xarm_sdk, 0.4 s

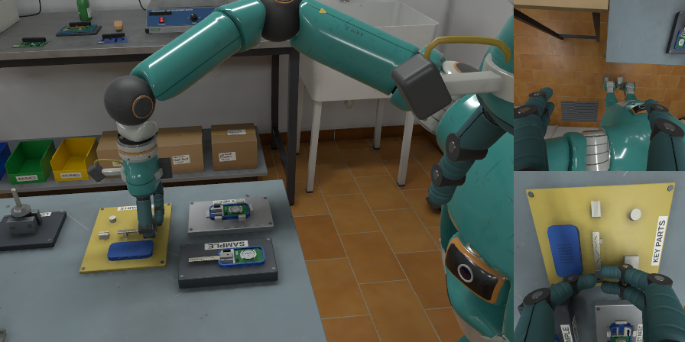R 598 -202 19, 0 0 -100, 2 -100 0, 4, tips 0 -12 129, 12 9 130, -12 9 131. L 301 219 310, 0 0 -100, 0 -100 0, 126, tips 0 75 145, 12 -74 147, -12 -74 147. Base. Camera 467 421 507, -7 -85 -53, -100 9 -2
right.set_servo_cartesian([598.1, -202.2, 18.7, -179.9, 0.0, 1.3])
right.set_gripper_position(29)
right.move_thumb(0.0, -12.2, 129.3)
right.move_index(11.5, 9.3, 130.4)
right.move_middle(-11.5, 9.1, 130.8)
left.set_servo_cartesian([300.9, 218.8, 309.7, 179.9, 0.0, 0.1])
left.set_gripper_position(850)
left.move_thumb(0.0, 75.1, 145.4)
left.move_index(11.5, -74.1, 146.5)
left.move_middle(-11.5, -74.1, 146.5)
base.move(0.0, 0.0, 0.0)

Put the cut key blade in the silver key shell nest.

right.set_servo_cartesian([598.1, -202.2, 20.8, -179.9, 0.0, 1.3])
right.set_gripper_position(0)
right.move_thumb(0.0, -8.5, 127.6)
right.move_index(11.5, 6.1, 129.5)
right.move_middle(-11.5, 5.9, 129.0)
base.move(-0.1, 0.2, 0.0)
